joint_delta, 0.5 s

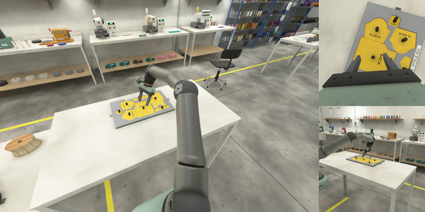R joints 32 59 44 57 -13 86 -112, 661 -58 78, -17 41 -89, 92 39 0, 68. Torso joints 472. Base. Camera 9 115 631, 68 -31 -66, -41 -91 0

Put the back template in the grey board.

R587371506623577441626542
